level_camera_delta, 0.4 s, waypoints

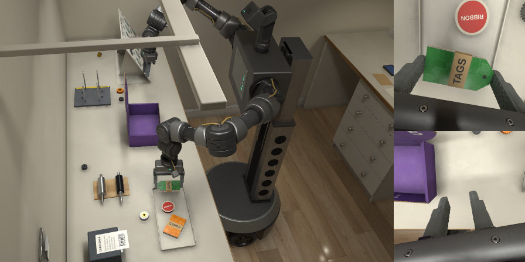R -179 1140 1618, -12 98 -12, -37 7 92, 31. L -27 1275 1004, 1 99 -14, -100 0 -9, 95. Base. Camera 1341, 5 69 72, 100 -7 0

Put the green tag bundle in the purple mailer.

R500500501 L483437556502522500497 B500500500
